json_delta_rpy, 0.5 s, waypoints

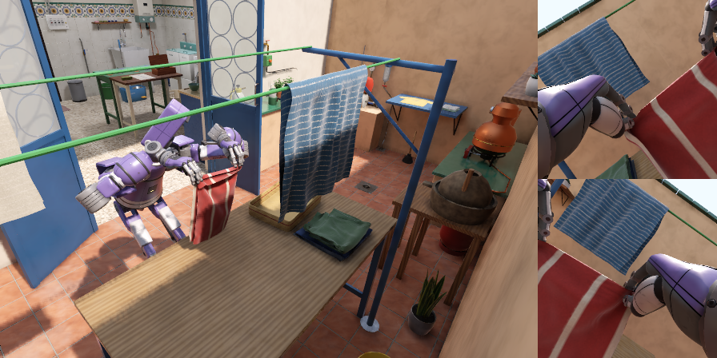R 578 -69 362, 66 11 -74, 73 13 67, 0, tips 14 51 119, 23 61 126, 4 60 126, -12 52 122. L 586 133 361, 65 -16 -74, -72 18 -67, 0, tips 16 -46 121, 23 -56 126, 3 -53 124, -12 -48 122. Base. Camera 1487 -690 995, -56 66 -50, 74 67 4

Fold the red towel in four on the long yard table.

{"right": {"position": {"x": -0.4, "y": -0.4, "z": 0.3}, "thumb": {"thumb_x": 6.1, "thumb_y": 24.2, "thumb_z": -15.1}, "index": {"index_x": -3.1, "index_y": -26.5, "index_z": -12.2}, "middle": {"middle_x": 0.8, "middle_y": -13.7, "middle_z": -6.9}, "ring": {"ring_x": 0.0, "ring_y": -0.1, "ring_z": 0.0}}, "left": {"position": {"x": -0.4, "y": -0.2, "z": 0.4}, "thumb": {"thumb_x": 4.6, "thumb_y": -30.9, "thumb_z": -19.2}, "index": {"index_x": -3.9, "index_y": 25.3, "index_z": -12.6}, "middle": {"middle_x": 1.4, "middle_y": 10.7, "middle_z": -5.4}, "ring": {"ring_x": 0.0, "ring_y": -0.4, "ring_z": -0.1}}, "base": {"forward": 0.3, "left": 0.3, "turn_left": 0.0}}
